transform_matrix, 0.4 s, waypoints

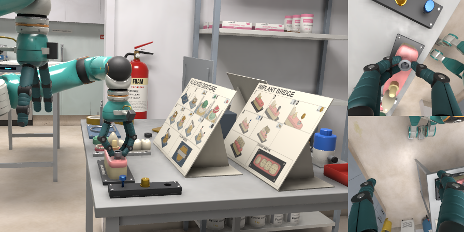R 323 -184 256, 0 0 -100, 0 100 0, 126, tips 0 -75 146, 12 74 147, -12 74 147. L 466 153 87, 0 0 -100, -87 -50 0, 19, tips 0 18 145, 12 -17 147, -12 -18 146. Base. Camera 527 -964 398, 9 98 -18, 100 -8 5
right matrix: -1.000 0.000 0.001 0.323 0.000 1.000 0.000 -0.184 -0.001 0.000 -1.000 0.256; gripper: 0.126; thumb: 0.000 -0.075 0.146; index: 0.012 0.074 0.147; middle: -0.012 0.074 0.147
left matrix: 0.501 -0.866 0.004 0.466 -0.866 -0.501 0.002 0.153 0.000 -0.004 -1.000 0.087; gripper: 0.019; thumb: 0.000 0.018 0.145; index: 0.012 -0.017 0.147; middle: -0.012 -0.018 0.146
base: 0.000 0.000 0.000

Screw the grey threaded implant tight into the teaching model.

left matrix: -0.347 -0.938 0.002 0.465 -0.938 0.347 0.002 0.156 -0.002 -0.002 -1.000 0.086; gripper: 0.005; thumb: 0.000 0.007 0.141; index: 0.012 -0.007 0.143; middle: -0.012 -0.011 0.144
